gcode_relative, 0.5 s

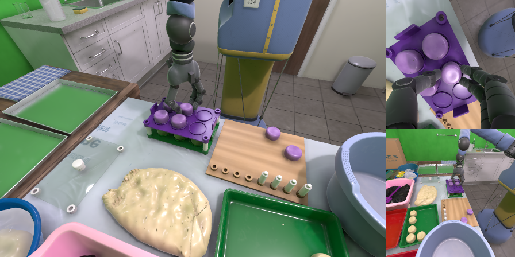R 632 -218 102, 1 0 -100, -79 61 0, 40, tips 0 -32 176, 15 31 178, -15 31 178. Camera 1119 -44 520, -66 -20 -72, -27 96 -2

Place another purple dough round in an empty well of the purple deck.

G91 G1 X-0.3 Y0.5 Z0.3 A0.0 B0.0 C0.0 S43.9
M100 (thumb) 0.0 -6.3 1.0
M100 (index) 0.0 5.9 0.6
M100 (middle) 0.0 4.7 0.4
